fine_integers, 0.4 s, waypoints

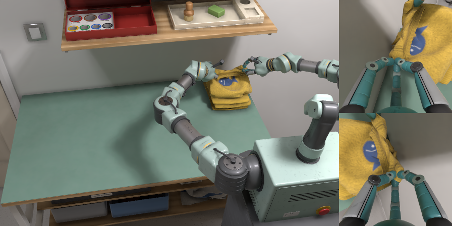R 759 -75 943, 64 50 -58, 71 -68 19, 2, tips 0 -6 147, 7 8 147, -9 4 146. L 757 93 943, 64 -50 -58, -71 -68 -19, 0, tips 0 6 147, 7 -7 146, -7 0 147. Base. Camera -551 503 1993, 70 -11 -70, -14 -99 1
75939,-7519,94335,-23673,-11550,-13173,154,0,-572,14716,733,759,14720,-916,410,14633,75652,9338,94308,23697,-11433,13225,0,0,589,14720,719,-737,14624,-720,12,14728,0,0,0

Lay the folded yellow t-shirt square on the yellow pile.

78281,-7703,92774,-23361,-12466,-13904,3278,0,2154,12851,-2323,-1367,11956,2144,-1247,12134,77995,9522,92820,23335,-12383,13983,3536,0,-2123,12805,-2171,1282,12027,2653,1530,11867,-10,-25,-3
